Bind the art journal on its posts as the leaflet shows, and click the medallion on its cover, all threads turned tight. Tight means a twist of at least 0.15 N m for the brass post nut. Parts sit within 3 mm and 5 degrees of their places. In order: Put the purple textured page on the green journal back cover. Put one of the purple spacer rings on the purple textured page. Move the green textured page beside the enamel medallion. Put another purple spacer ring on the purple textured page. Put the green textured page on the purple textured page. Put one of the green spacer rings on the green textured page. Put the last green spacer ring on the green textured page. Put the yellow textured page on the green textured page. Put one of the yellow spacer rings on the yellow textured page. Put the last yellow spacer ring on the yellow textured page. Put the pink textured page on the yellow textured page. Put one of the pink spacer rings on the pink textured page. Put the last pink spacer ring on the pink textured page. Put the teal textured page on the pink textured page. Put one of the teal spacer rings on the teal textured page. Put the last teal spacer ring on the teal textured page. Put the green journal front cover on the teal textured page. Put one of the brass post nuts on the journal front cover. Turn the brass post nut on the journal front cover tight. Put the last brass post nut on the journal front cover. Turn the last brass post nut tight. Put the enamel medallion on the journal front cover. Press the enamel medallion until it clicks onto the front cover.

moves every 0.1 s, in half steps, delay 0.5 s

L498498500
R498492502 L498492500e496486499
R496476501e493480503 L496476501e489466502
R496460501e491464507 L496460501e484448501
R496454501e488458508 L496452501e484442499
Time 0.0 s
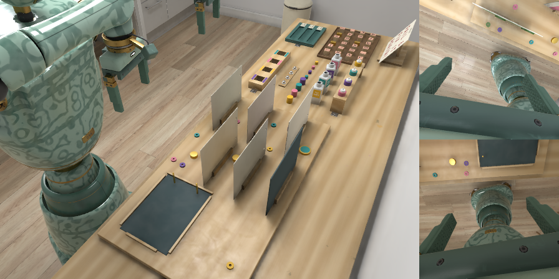C543 R454623419499600500463499407110e411573361 L501621508501600500462500407110e464592565

R498456500e490460509 L500456502e486444498
R502466498e493466505 L502466500e490452498
R502482498e497476504 L502482498e494466499
Le498486500
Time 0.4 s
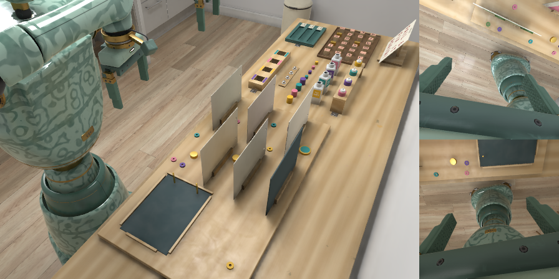C543 R453618419499600500463499407110e410569362 L501616508501600499462500408110e462585565

R500500500
hold
hold
hold
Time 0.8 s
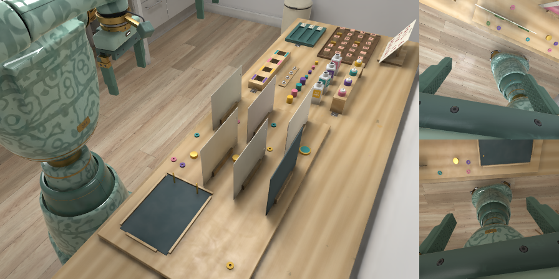C543 R454610419499600500463500407110e408562363 L501609508501600499462500408110e460576565

R498498500 B501501499
B504503497
B508507494
B512510491
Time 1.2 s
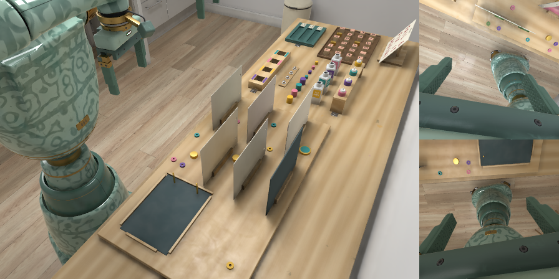C543 R454611419499600500463499407110e408561363 L501609508500600500462500408110e460574565

B516513488
B519516486
R500500500 B522518484
B523519483
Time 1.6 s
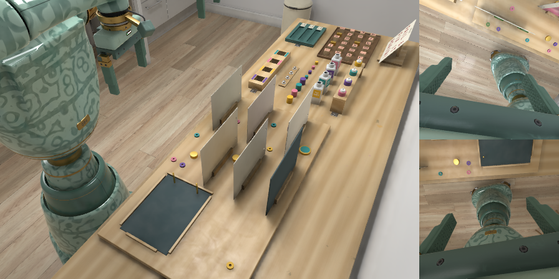C543 R454610419499600500462500408110e409561364 L502609508501600500461500408110e461574564

B524519482
B525520482
B525520482
B523519483
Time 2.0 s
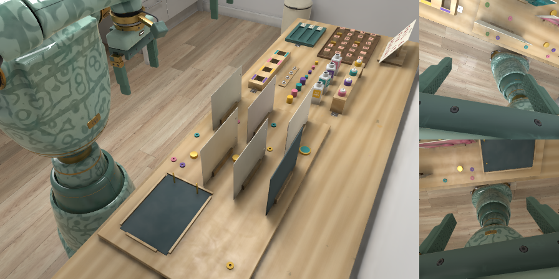C543 R462610418499600500458500409110e413561365 L513609505501600500458500409110e473574564

B521517484
B518515486
B515512489
L498498500 B511509492
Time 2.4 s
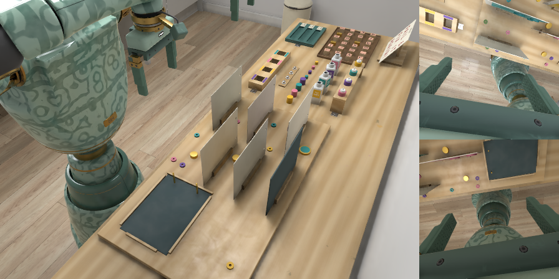C543 R473611417499600500453500411110e421561366 L529609501501600500453500412110e491574561

B507506495
hold
hold
hold
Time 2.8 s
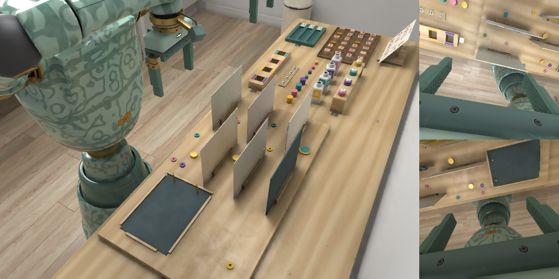C543 R481611415499600500449499414110e427561367 L541609496500600499449500414110e507574558

hold
hold
hold
hold
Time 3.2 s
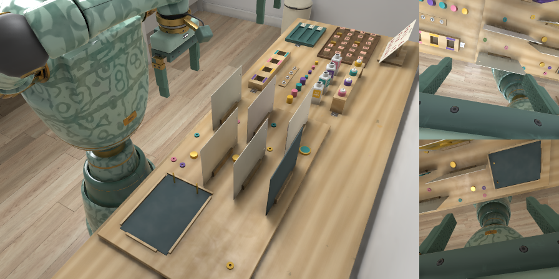C543 R484611415499600500448499414110e430561367 L545609495500600499448500415110e513574557

hold
R498500502
R497500508504502501500
R495502515510504502500e499504496
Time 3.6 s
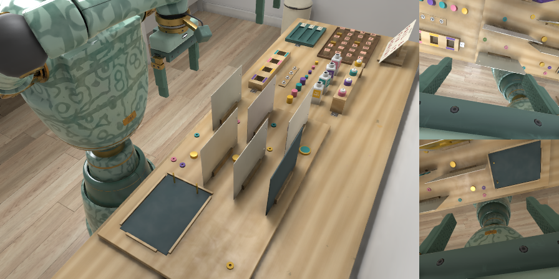C543 R483611415499600500448499414110e430561367 L545609495500600499448500415110e513574557

R494502521516508501500e495504493
R491500529522510502500e492506488
R488498538528514505500e492510487
R486496546534518506500e490512484
R485492554539522509500e489514482
R484482560543526511500e489514482
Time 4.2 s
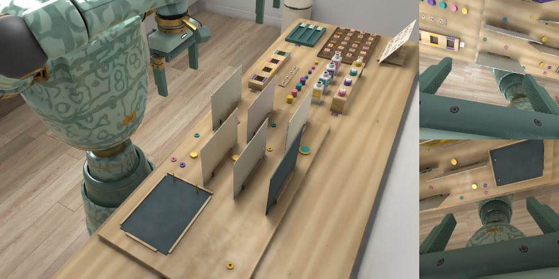C543 R483611416499600503447502415110e430562367 L545609495501600499448500415110e513574557

R483472564548530516500e487520478
R485460566555536521500e484520477
R489448565559542526500e482520477
R494436560562544533500e482524475
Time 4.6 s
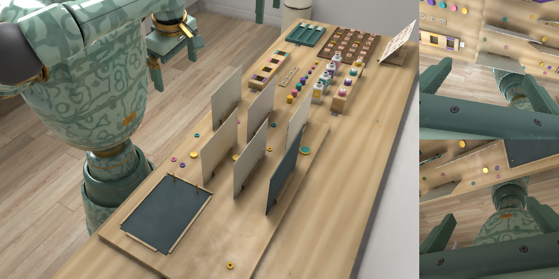C543 R481611424497597524438517423110e428564364 L545609495500600499448500415110e513574557

R499422553566548541500e480526474
R508414540569550550500e478528474
R520408524570552556500e476528474
R532406505572554565500e474526475
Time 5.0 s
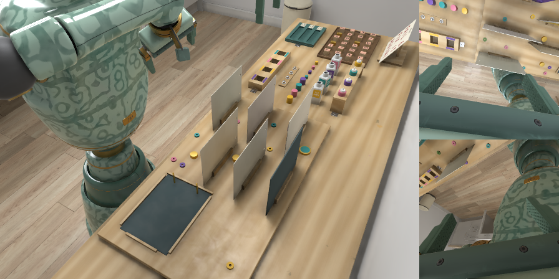C543 R477604440496579562417531454110e424568358 L545609495500600499448500415110e513574557

R541412486573552571500e472528475
R550424466574550577500
R558438447574548581500
R560460433573546585500
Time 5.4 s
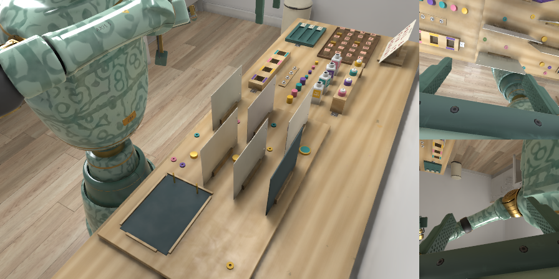C543 R477589450502546589401515495110e421572355 L544609495500600499448500415110e513574557

R559484423573544587500
R554510418570540589500
R546532418569538586500
R535552423565536584500
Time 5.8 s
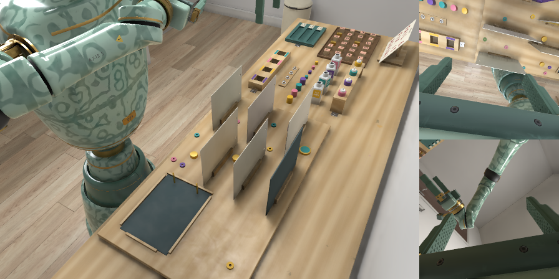C543 R486570448527503596414455526110e415577349 L544609495501600499448500415110e513574557

R522568429561534583500e474522488
R509578437558532581500e475524490
R494584448552528576500e475518492
R483584459549526571500e475512494
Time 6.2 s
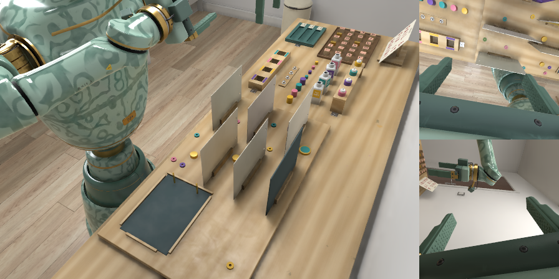C543 R501567430566487574481402500110e407584344 L545609495501600499448500415110e513574557

R473582469542524566500e475510494
R467576476537522561500e479512494
R464568484532520554500e484510497
R465560490525516547500e483508495
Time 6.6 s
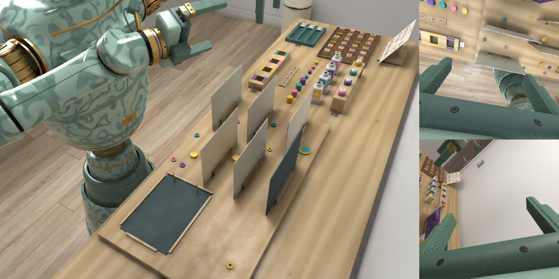C543 R505580416583504555531414460110e402588342 L545609495501600499448500415110e513574557

R464550494520512540500e486504498
R468538497517510531500e486504498
R476528498512508524500e494506499
R482518499507506517500
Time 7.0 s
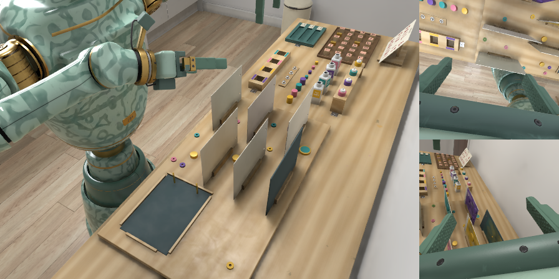C543 R500598408583532545555456429110e397591341 L544609495501600499448500415110e513574557

R490510500505502509500
hold
hold
hold
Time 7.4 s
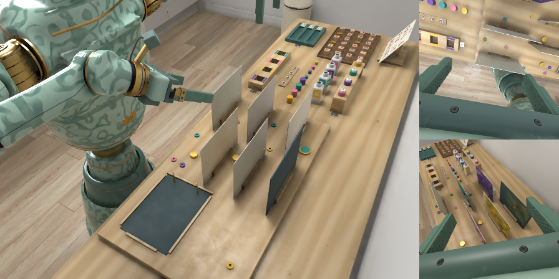C543 R493610406575549544556486418110e393593340 L545609495500600499448500415110e513574557

hold
hold
R498498502
hold
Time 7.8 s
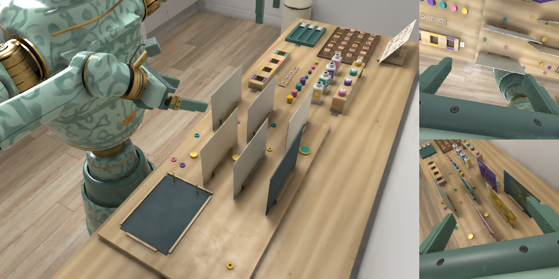C543 R491613406572554544555495417110e392594340 L545609495501600499448500415110e513574557

hold
L502504498498504500488
L523532486492528499500
L543562471484554497482
L553574464478566496500
L553574464479566494488
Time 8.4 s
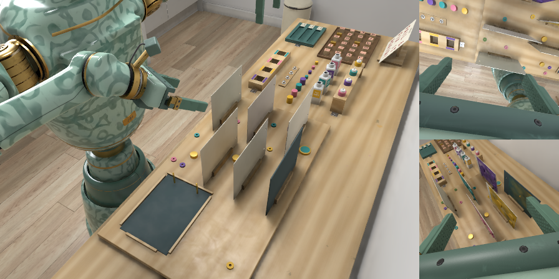C543 R490612406572554544555494417110e392593340 L545609495501600499448500415110e513574557

L550572466479566494500
L549572463479568494489
L549574463477568494500
L550576466477566494488
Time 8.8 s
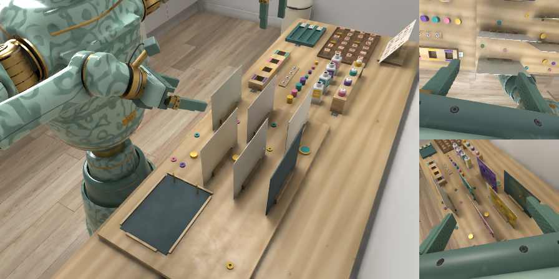C543 R490612406572554544555494417110e392593340 L551618490500600491426494433087e517584556

L550574468479566494500
L548572465479566494488
L548572465477566492500
L544568469479562492500
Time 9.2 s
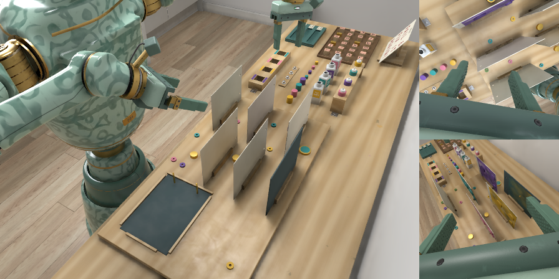C543 R490612406572554544555494417110e392593340 L562634483495597477403490479064e522596551

L525544482488538496500
hold
L500498500498502498500
hold
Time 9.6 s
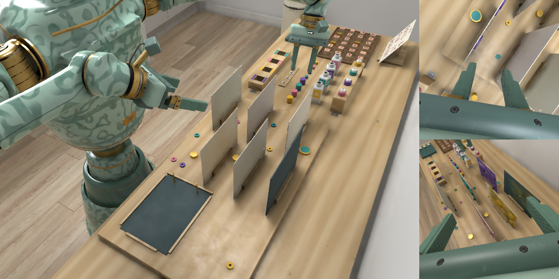C543 R490612406572554544555494417110e392593340 L572648476485593467403493524040e526604541

L500500500
R494498497502500498483 L500506498
R468496485510494489500 L500528498
R440496470520488479477 L500548498
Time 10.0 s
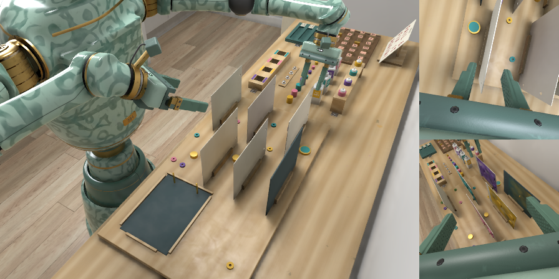C543 R491613406572554544555494417110e393593340 L578658472477591464415499552040e527610527

R425496461527486474500 L498540498e499512494
R429494464524486476500 L498518500
R459494479515492484500
R489496494e479520505
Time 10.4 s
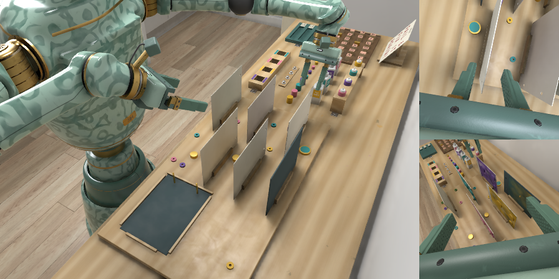C543 R490612406572553544555495417098e392594340 L578658472478590464415500552040e527610527

Re500526500 L502500500
Re506524501
Re504522501
Re504526501
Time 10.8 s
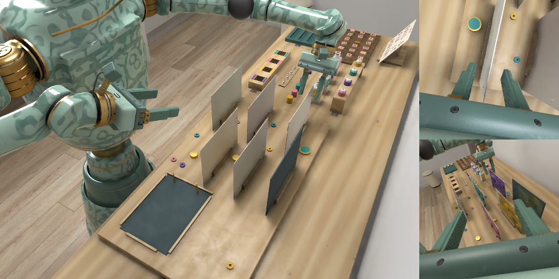C543 R476611398575532558562498421075e367603342 L578666471478590464415500552040e527613526

Re506530501
Re506532501
Re508536501
Re512542504
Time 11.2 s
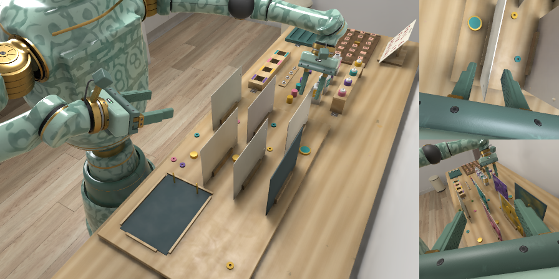C543 R475611397575529560563499422075e366607343 L579666471478590464415500552040e527613526

R500500502e515548507
Re519554509
Re522560512
Re528564517
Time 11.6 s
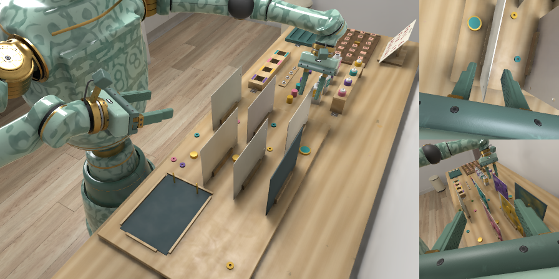C543 R475611397575529560563499422075e367614343 L579666471478591464415500552040e527613526

R492498497503500496482e518566523 L500500500500500500460
R466496482512494488500e481574539
R438494469522488479465e448578556
R425492461527486474500e444578568
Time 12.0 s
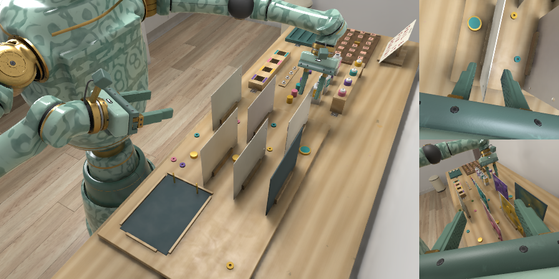C543 R475611397575529560563499422075e370624344 L579666471478591464415500552040e527613526

R431492464525488474500
R459494479513492484500
L495494503
L497480504502500502500
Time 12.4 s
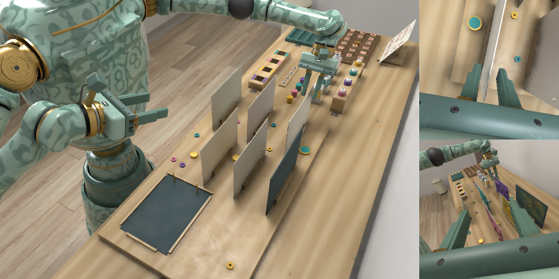C543 R470610394575520564565500424043e368643354 L579666471478590464415500552001e527613525

L498460502
L496442501
L490428498497500504500
L469414491482500513500
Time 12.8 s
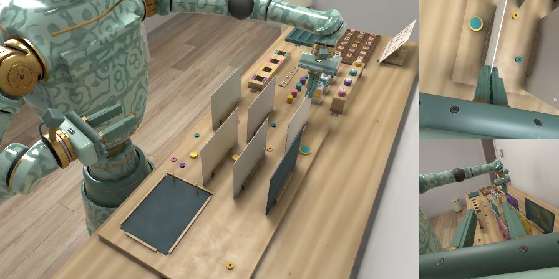C543 R458610387572501570570500428040e362652363 L579666471479591463415501552001e527613526

L448404483466500523500
L437400479459500528500
L429404476457500527500e491516551
L422416469457500527500e485532552
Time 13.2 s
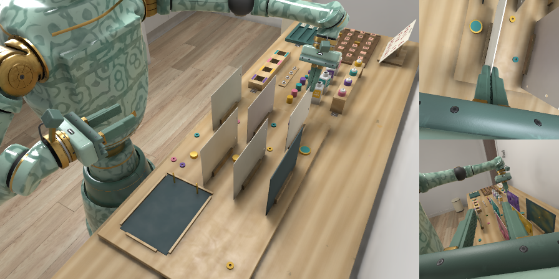C543 R458609388571501570570500429040e362652362 L579659471478591464415500552001e527610527

L413430465459500526500e483536552
L403452460464500522500e480546547
L400474455468500521500e477552539
L401494451473500518500
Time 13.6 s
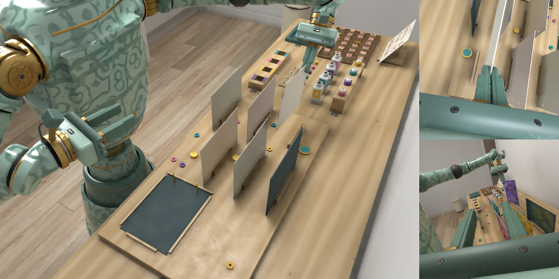C543 R458609388571501570570500429040e362652362 L567636467465574443415500552001e526608539

L401506451477500514500
L401512451479502515500
L400514453477502514500
L400514453478500513500
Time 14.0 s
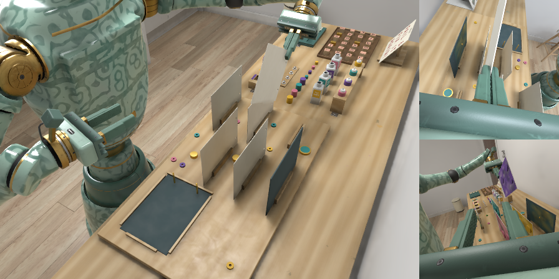C543 R458609388571501570570500429040e362652362 L550624460456552427414501552001e523614547

L401514451480500513500e484544499
L401512451480500513500
L403514451480500513500
L402514453480500513500
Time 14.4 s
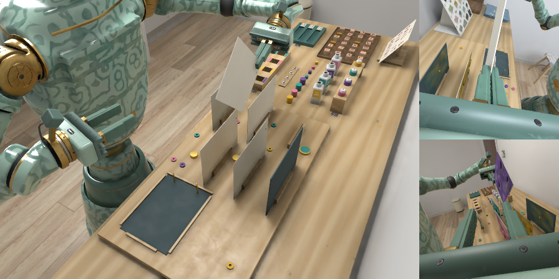C543 R458609388571501570570500429040e362652362 L529624449451533419415500552001e518624553

L410512459482500511500
L447506475488498508500
L483500493
L498500502498500500500
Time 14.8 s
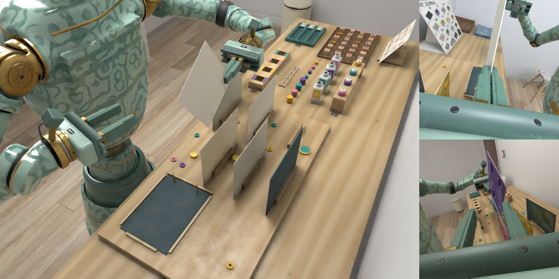C543 R458609388571501570570500429040e362652362 L507628438448515416415500552001e514634552

hold
hold
hold
R502500502502496500500
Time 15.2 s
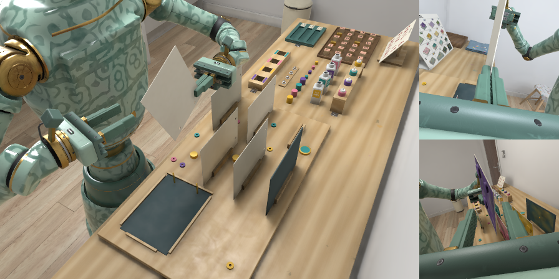C543 R458609388571501570570500429040e362652362 L490630430448501415415500552001e510645547

R519498505502476500500
R537494512500458500488
R542496527500466500500
R536498540500484500500
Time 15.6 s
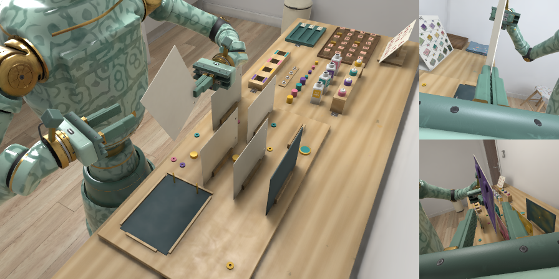C543 R458609388571501570570500429040e362652362 L490630430448500415415500552001e510646547

R518498535
R507498519500500500472
R503500507
hold
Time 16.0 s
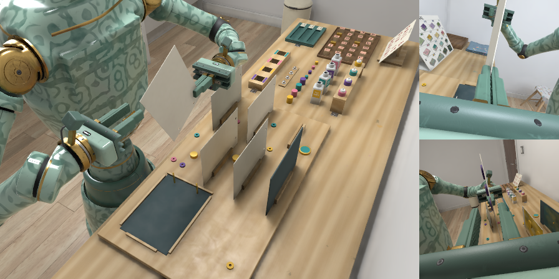C543 R464609390556500583583500444028e372649357 L490630430448500415415500552001e510646547

hold
L498498500500500500539
R498500502500500500500
hold
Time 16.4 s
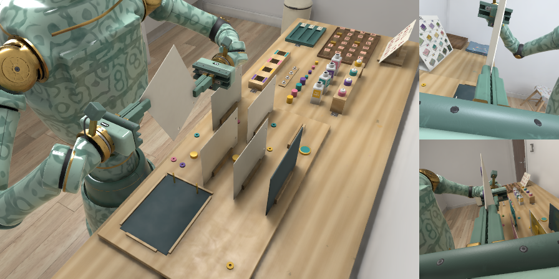C543 R468609396552500585585501448001e380650356 L490630430448500415415500552001e510646547

hold
R496504499504502501500 L501500504
R482530489519514509500 L514506525509500495500
R463556476537524518500 L524512540520500487500e515446541
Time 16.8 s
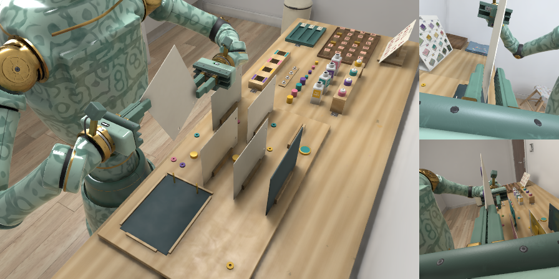C543 R468609396552500585585500448000e380650356 L490630430447500415415500553034e510646547

R454570472545530522500 L506520523532500479500
R454574470545530522500 L489528494543500473500
R457574466545530522500 L486532477547500471500
R457576466545530522500 L486534473547500471500
